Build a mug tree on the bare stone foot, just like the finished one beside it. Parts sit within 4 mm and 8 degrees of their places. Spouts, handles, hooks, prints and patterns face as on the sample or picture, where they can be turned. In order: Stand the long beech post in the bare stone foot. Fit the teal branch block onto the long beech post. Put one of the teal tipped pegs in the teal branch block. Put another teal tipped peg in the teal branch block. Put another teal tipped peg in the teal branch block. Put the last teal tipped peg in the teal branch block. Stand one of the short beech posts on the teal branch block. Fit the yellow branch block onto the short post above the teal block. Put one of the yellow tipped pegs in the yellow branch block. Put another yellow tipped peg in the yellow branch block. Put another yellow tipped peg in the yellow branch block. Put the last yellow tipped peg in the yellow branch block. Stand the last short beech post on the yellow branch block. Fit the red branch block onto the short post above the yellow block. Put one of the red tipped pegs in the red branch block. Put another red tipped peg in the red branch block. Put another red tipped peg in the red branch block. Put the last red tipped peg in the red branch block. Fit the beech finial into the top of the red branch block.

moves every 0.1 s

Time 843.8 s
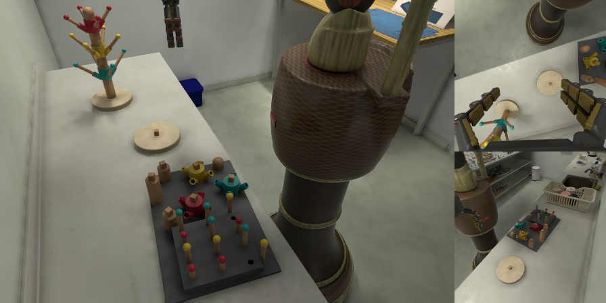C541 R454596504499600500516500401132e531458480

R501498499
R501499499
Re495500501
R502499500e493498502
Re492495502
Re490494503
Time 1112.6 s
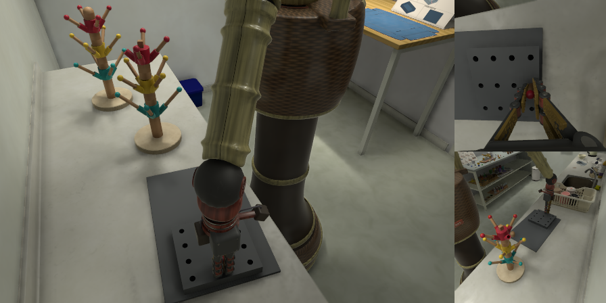C541 R495661340499600505532505405012e517515408

hold
hold
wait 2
R501491501
R501483502
R500476502
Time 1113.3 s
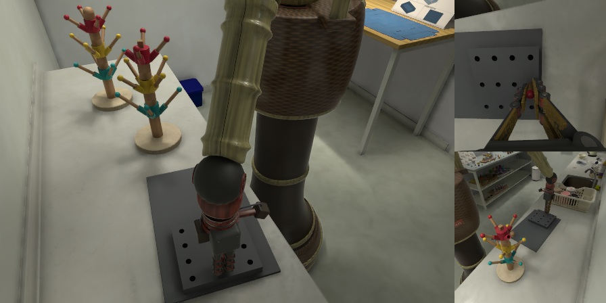C541 R495658340499600504532505405012e517512408

R498475505
R490475513501500498500
R482476523502500496500
R472473535503499495500
R466469544505499495500
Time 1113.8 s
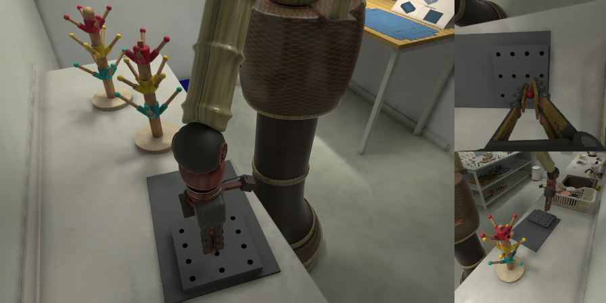C541 R487646349503600506532505406012e511499413

R463466549506499494500
R463466551507499494500
R464467551508499494500
R465468552508499493500
R465469552507499492500
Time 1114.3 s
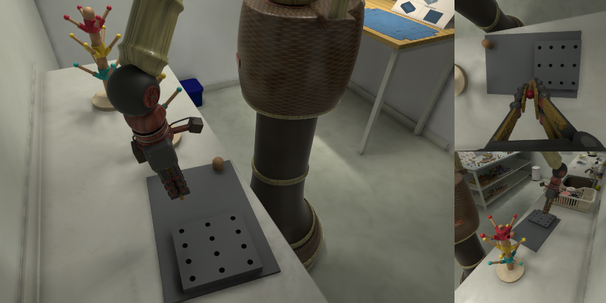C541 R469631371512598516535511407012e496485425

R465469553507499491500
R466468554507498490500
R466468554506498489500
R467469554505499488500
R467469554504500488500
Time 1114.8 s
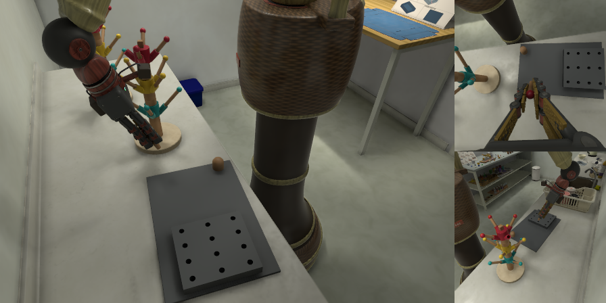C541 R449614401530592526539513409012e481478439

R467469554503500488500
R467468553501500488500
R467468553500500487500
R465468552500500487500
R465469552499500488500
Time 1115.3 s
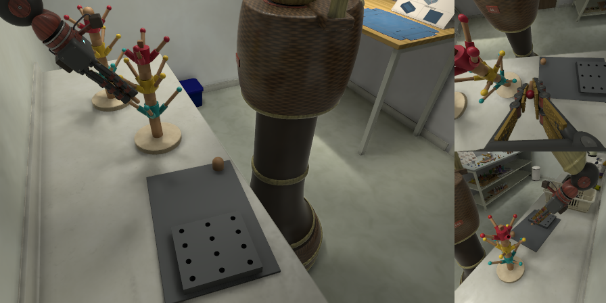C541 R431599427550582527541505409012e466476456

R465469552497501488500
R466470552496502489500
R468472552496502490500
R473477550495501492500
R478482545495501494500
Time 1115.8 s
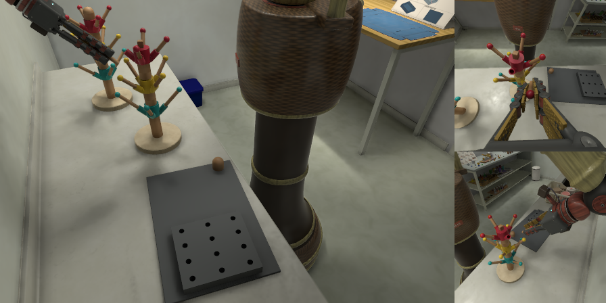C541 R413585453565574519538490408012e453480474

R487488533497501496500
R494492521498501498500
R499496510499500499500
R500498504
hold
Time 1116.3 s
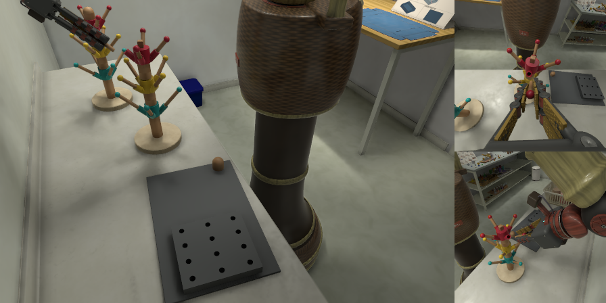C541 R408582463568571515536485408012e450481480

hold
R501498503
hold
hold
hold
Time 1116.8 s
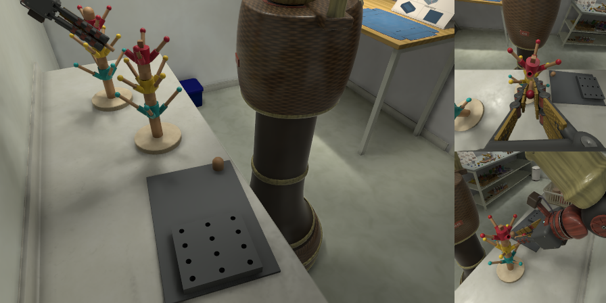C541 R408582463568571515536485408012e450481481

hold
hold
R502499501
R502499501
hold
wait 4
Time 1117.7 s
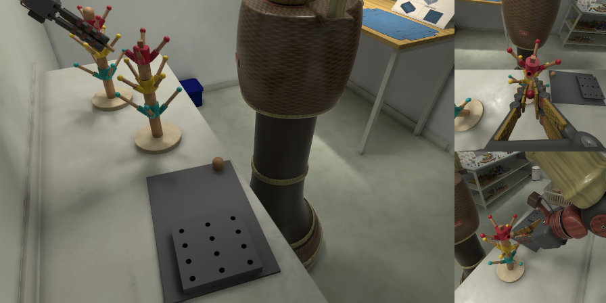C541 R408582463568571515536485408012e450481480

R511495510497502502500
R521492517495504504500
R521495516496503504500
R516502508
R509508501
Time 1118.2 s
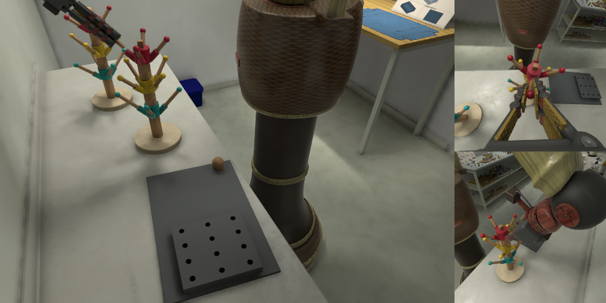C541 R416582468565575509534482407012e455470485

R504509499497497499500
R502507499483482497500
R503506500468465494500
R504504500459457493500
R505505499457456492500
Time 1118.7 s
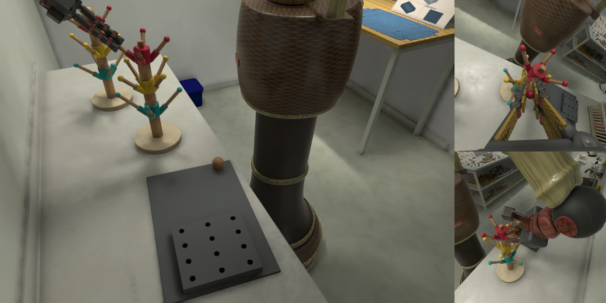C541 R416585467568573509558455432012e454474484

R504505498456456491500
R504506498455456490500
R503505499454457491500
R504503500454459492500
R504501501453460494500
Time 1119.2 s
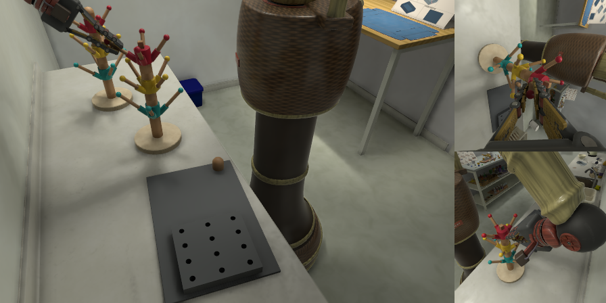C541 R417588466574567508557431545012e451481484

R505501501453460494500
R504500501453460494500
R504501501460466494500
R503501502490493498500
R503501503523521503500
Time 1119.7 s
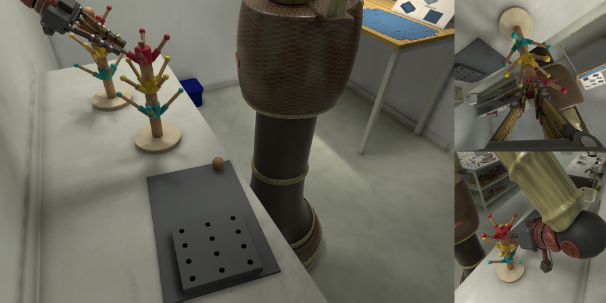C541 R418588465576564508510477597012e449483484

R503501503542537506500
R503501503546540507500
R503501503547540506500
R503501502544537505500
R503501502529524504500
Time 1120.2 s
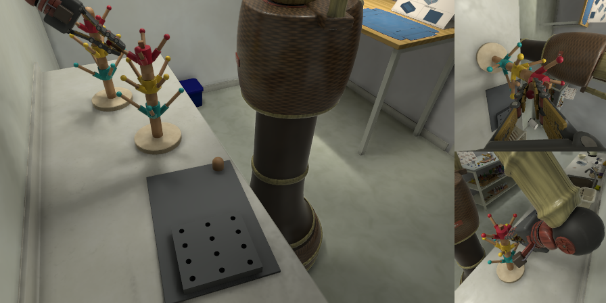C541 R418589466574567507563427527012e450481484

R502500501512510502500
hold
hold
R504501502481484498500
R505502501463468496500
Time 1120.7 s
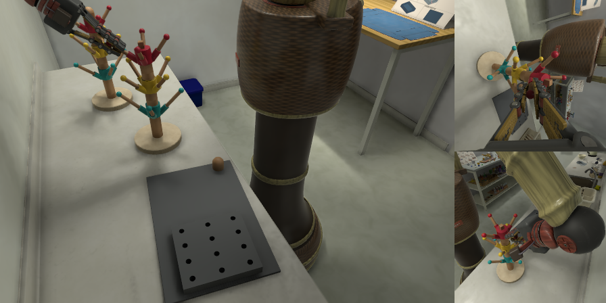C541 R418589466574567508565426516012e451481484

R507503501454460494500
R507503501453460494500
R507503501453460493500
R506502501459466494500
R505502502490493499500
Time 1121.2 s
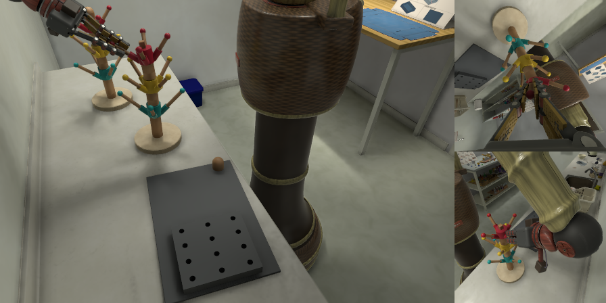C541 R420590466577564508516469594012e450483483

R504502502520519504500
R503501503524521504500
R503501503511510502500
hold
hold
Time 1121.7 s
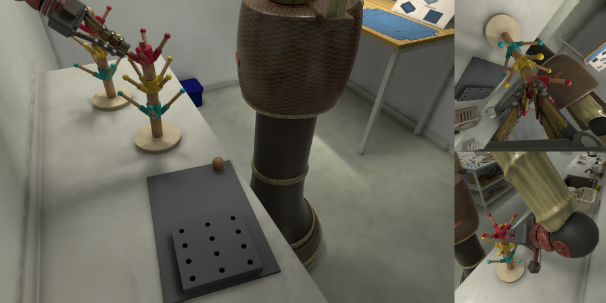C541 R420590466576565506530456585012e450482484

R503501502519515500500
R503502502539530501500
R503503503548538503500
R503503503549539505500
R503503503549538506500
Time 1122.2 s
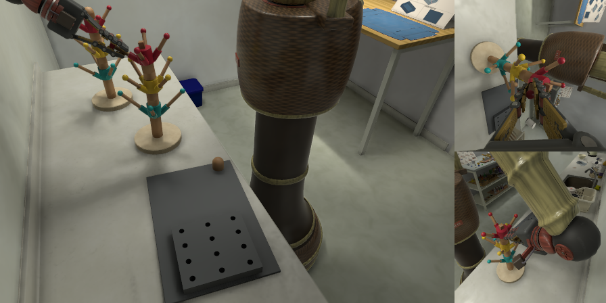C541 R420591466577563508557426535012e449484484

R503502503549537506500
R503502502549537507500
R503502502546535506500
R503502502530522504500
R503502502512509502500
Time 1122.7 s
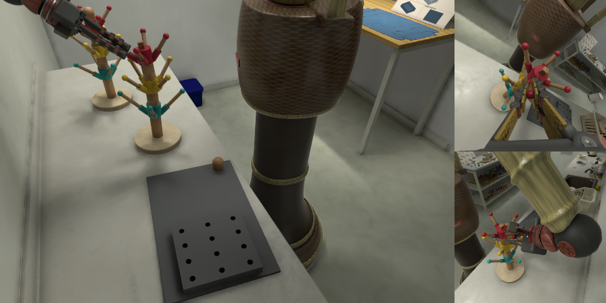C541 R420591467577563512554447435012e449484482

hold
hold
R504499501500500505500
R504496501499499509500
R504493501499499511500
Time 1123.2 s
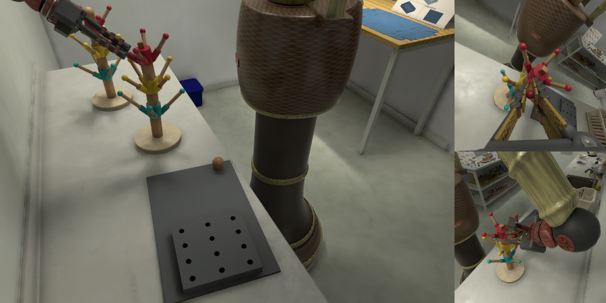C541 R420591467573567512556451434012e452479483

R503492501499499509516
R501493501499499505500
hold
hold
R500498502500500500500
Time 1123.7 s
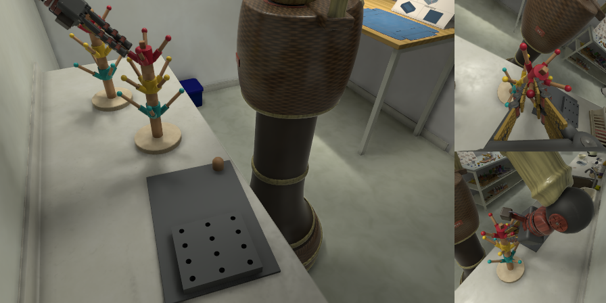C541 R421589466567573512561455435020e455473483

hold
hold
hold
R501497501
R496493500
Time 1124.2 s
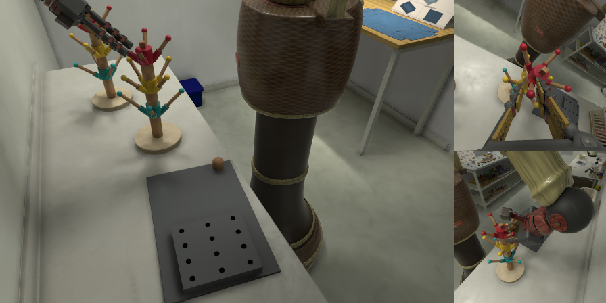C541 R421589467567574512561455435028e455472483

R490487499
R485481498
R482477497500500500525
R481476494
R484478489
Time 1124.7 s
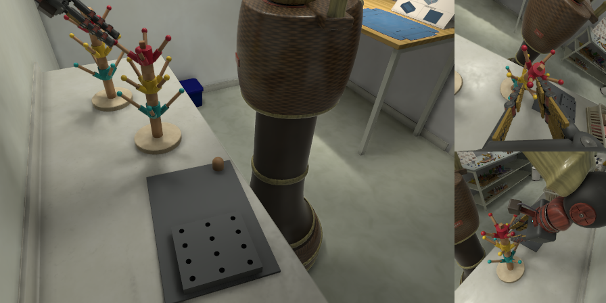C541 R413580464567574512561455435028e454473482

R494488477501498502500
R508501466502497505500
R524516458503495509500
R536526458503494512500
R545534463502493514500
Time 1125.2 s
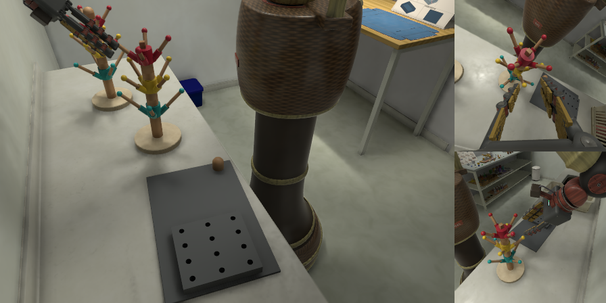C541 R418584446557580519570465438054e461470471

R547537469501493515500
R549539476499493516500
R551541479496493516500
R553541483493494515500
R555542487491494514500
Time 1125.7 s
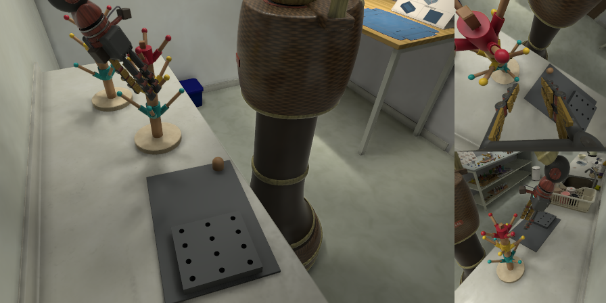C541 R444605433531593522584484448053e479461459

R555542491490494513500
R556543495490494512500
R555543499490495511500
R554543502490495510500
R550542505491496509500
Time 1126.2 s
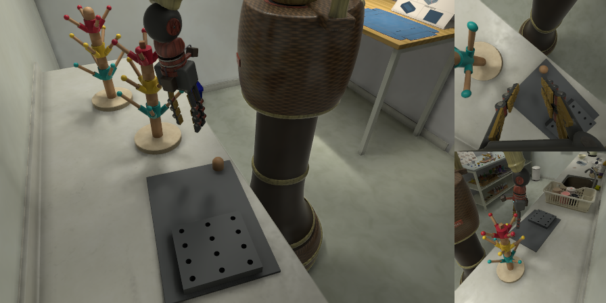C541 R473628430508599508591496459053e493461452

R546542507492497507500
R539543508493497505500
R531543507495497503500
R519534506
R508521503
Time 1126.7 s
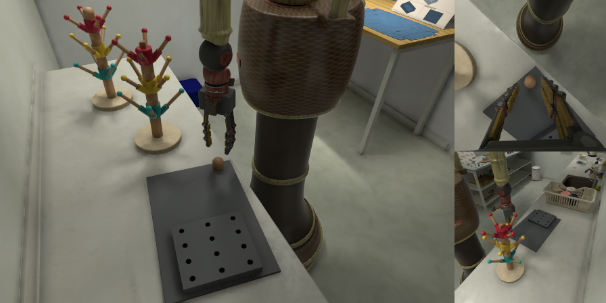C541 R491650433500600499593500464053e500477447

R502509501
R500503501
R500500500
hold
hold
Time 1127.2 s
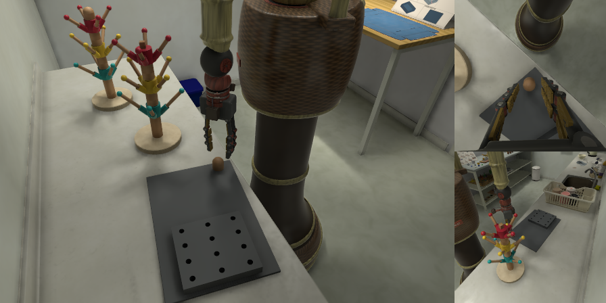C541 R491653433500600499593499464053e501480448

hold
hold
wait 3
R499503499
R498508497
R496514496
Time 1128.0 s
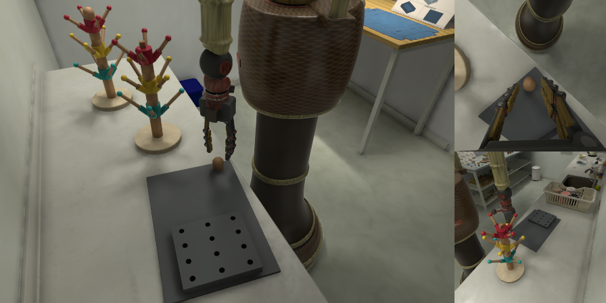C541 R491655432500600499593499464053e500482447

R496518496500500501500
R498520498
R501520500500500500460
R501516501500500500460
R502511503500500500460
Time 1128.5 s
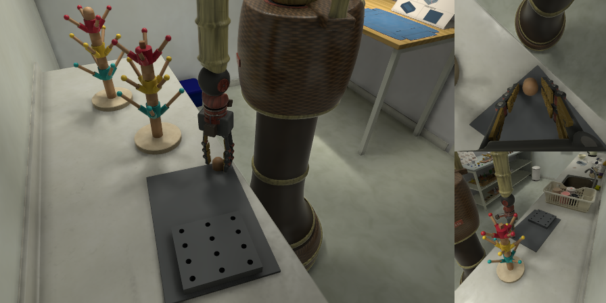C541 R489666430500600499593500463053e498492443

R501505502
hold
R501499501499500500460
R501499502500500500460
R501498502500500500463
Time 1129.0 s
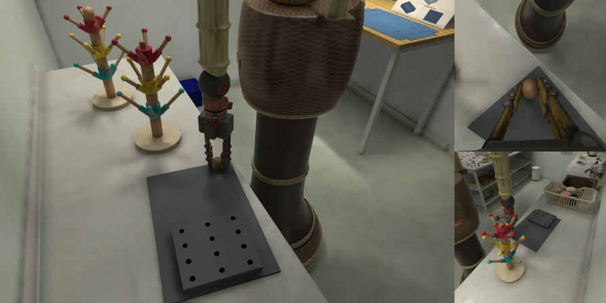C541 R489667431500600499593500463035e498494443

hold
R501499500
hold
hold
hold
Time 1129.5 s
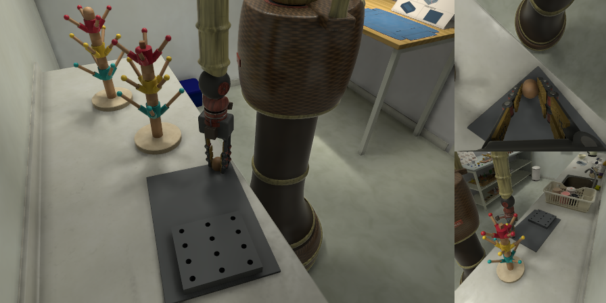C541 R489667431500600499593500463034e498494443

hold
hold
R501491501
R501482501
R500473501
R499468504500502500500
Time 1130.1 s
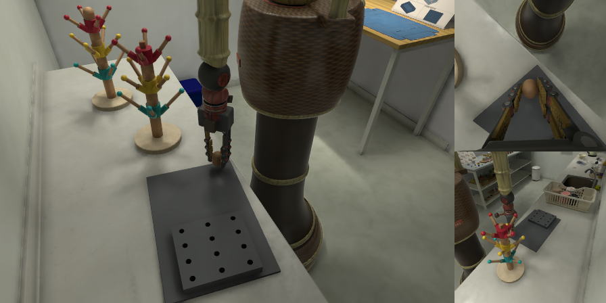C541 R489660431500600499593500463034e498488444

R492458506500505500500
R486449510500509500500
R479441513500513500500
R476436515501517500500
R474435516501520499500
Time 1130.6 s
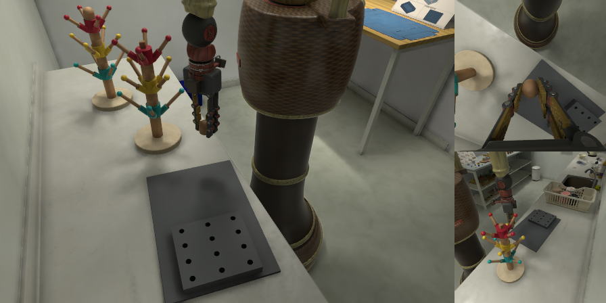C541 R481635435499600498585500447034e495462451

R473436517501521499500
R472435517501523500500
R472434518501524500500
R471435518501524500500
R471437519501523500500
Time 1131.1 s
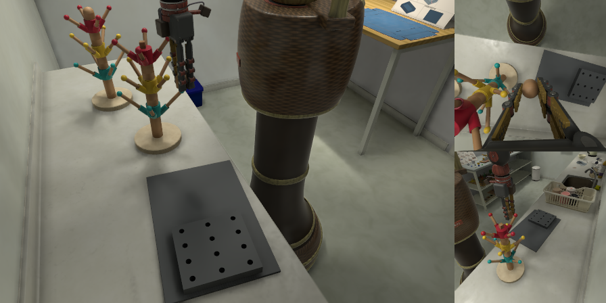C541 R464599444499600498554499416034e501437472

R472443520501521500500
R472450522501519500500
R467455528501518500500
R460459535501518500500
R457472537501515500500
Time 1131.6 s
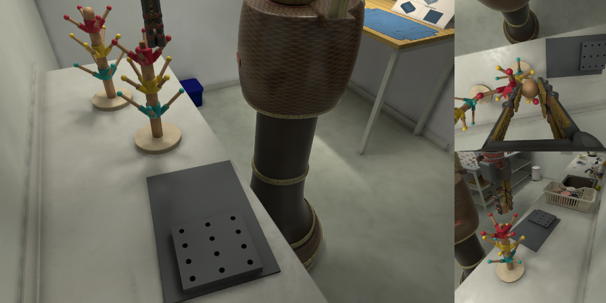C541 R447575458499600499524499403034e507425488

R459486534501511500500
R469495524501507500500
R480497514501504501500
R492499507
R498498504
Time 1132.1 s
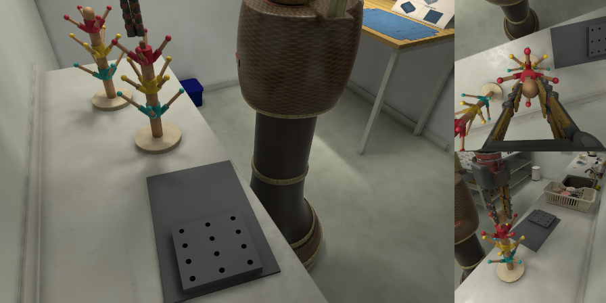C541 R434573466499600500515500401034e502426492

hold
hold
hold
hold
hold
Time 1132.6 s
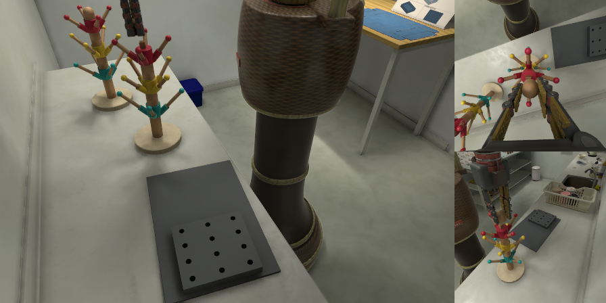C541 R434573467499600500515500401034e502426493

hold
hold
hold
hold
hold
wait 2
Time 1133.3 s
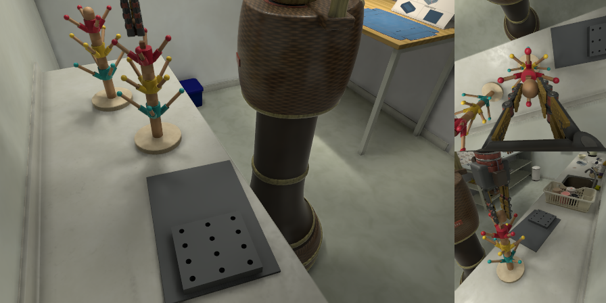C541 R434573466499600500515500401034e502426493

hold
R500498502
hold
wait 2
R505503504
R508508506499500500500
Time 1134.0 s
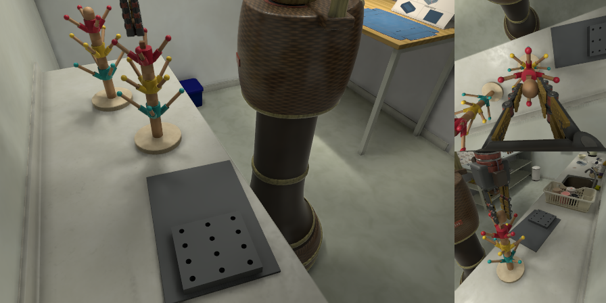C541 R434573467499600500515500401034e501426493

R508511506
R505511504499501500500
R503510503
R502507502
R501503502
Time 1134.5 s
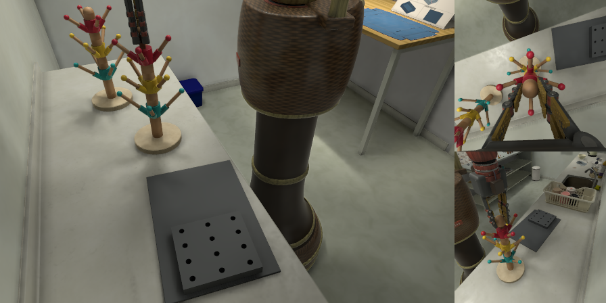C541 R436579468499600499514499401034e499428492

R502501502
hold
hold
R501497501
R500493501500497499500
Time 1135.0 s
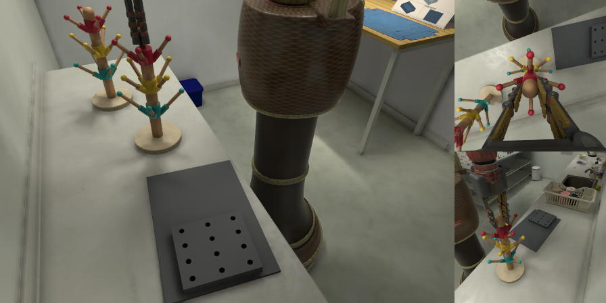C541 R436579468499600499514499401034e499428492

R500493501500487500500
R501496501499476500500
R502498501499470500500
R501498501499471500500
R501498501500481500500
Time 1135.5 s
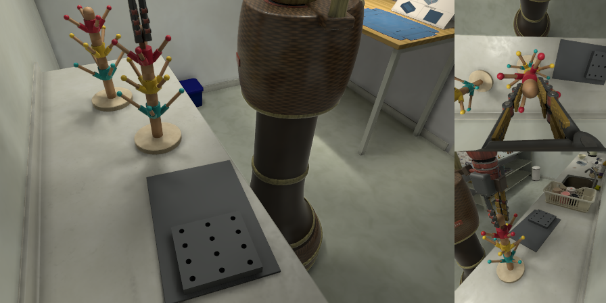C541 R436578468500600498547498412034e500428493

hold
hold
hold
hold
R501501502
R500503502
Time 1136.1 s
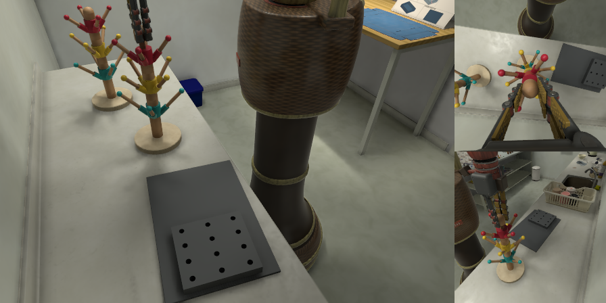C541 R436578468500600498556498417034e499428493

R500504502
R501504502
hold
hold
hold
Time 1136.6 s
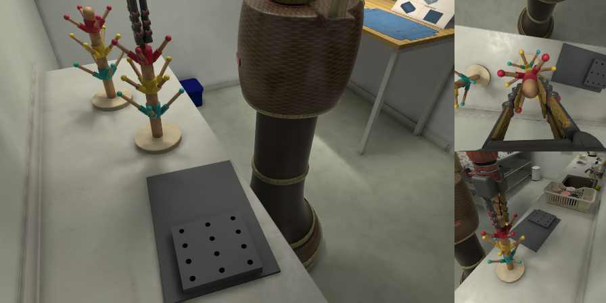C541 R436579468500600498556498417034e498429492

hold
R501498501
R501495501500498500500
R501495501499486500500
R501496501499473500500
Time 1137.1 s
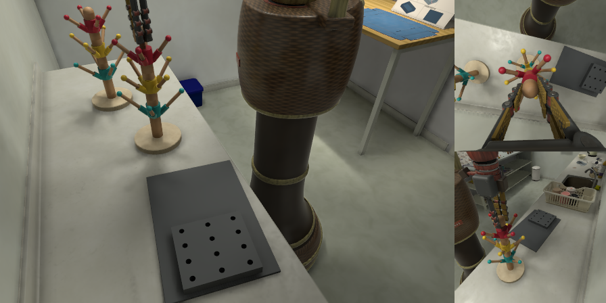C541 R436579468501600498567498426034e499428493

R502498501499466500500
R502498501499467500500
R501500501500479500500
R501502502500492500500
R501503502
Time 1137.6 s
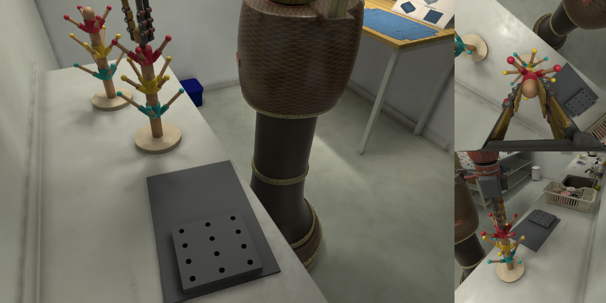C541 R436579468502600498589497455034e498429492

R502503502
hold
R502500501
hold
hold
hold
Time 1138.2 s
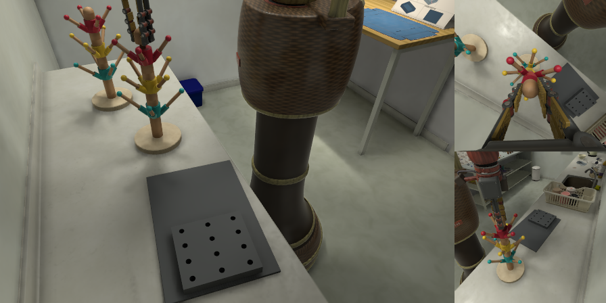C541 R436580468502600498589497455034e497429492

R502502502500498500500
R502503502500496500500
R502504502500501500500
R502504502500507500500
R502504502500507500500
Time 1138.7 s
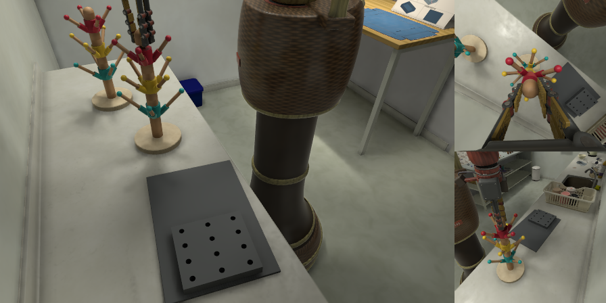C541 R436581468502600498588498453034e497430492

R502504502
R502504502500499500500
R502504502500496500500
hold
hold
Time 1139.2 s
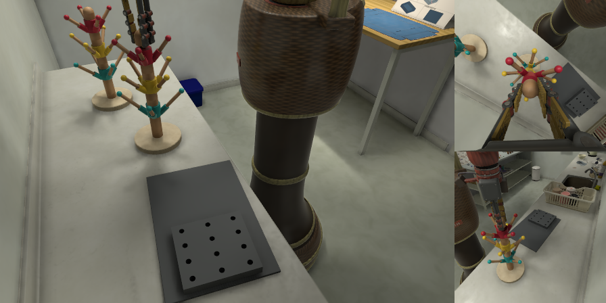C541 R436581468501600498589498455034e497430492

R501506504
R499510506500502500500
R499514507499503501500
R500517506
R503518505
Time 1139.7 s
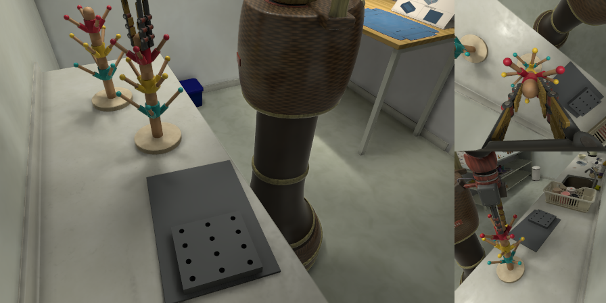C541 R434585470500600497588498453034e495431492

R504518504
R505516503
hold
hold
hold
